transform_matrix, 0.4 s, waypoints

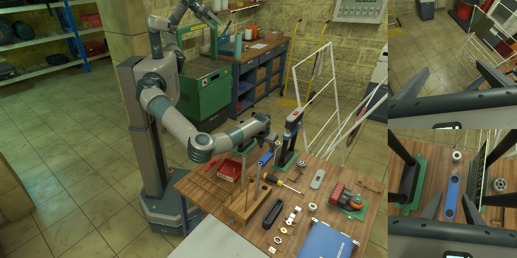R 680 -154 907, 21 39 -90, 88 -47 0, 53. L 301 529 1427, 74 14 -66, 46 -82 34, 128. Base. Camera 566 -1174 1709, -23 80 -56, 97 23 -7
right matrix: 0.425 0.881 0.206 0.680 0.791 -0.472 0.388 -0.154 0.439 -0.001 -0.898 0.907; gripper: 0.053
left matrix: 0.495 0.462 0.735 0.301 0.555 -0.820 0.141 0.529 0.668 0.338 -0.663 1.427; gripper: 0.128
base: 0.000 0.000 0.000

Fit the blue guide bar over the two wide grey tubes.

right matrix: 0.441 0.871 0.218 0.682 0.783 -0.491 0.382 -0.156 0.440 0.002 -0.898 0.842
left matrix: 0.494 0.462 0.736 0.301 0.555 -0.820 0.142 0.528 0.669 0.338 -0.662 1.427
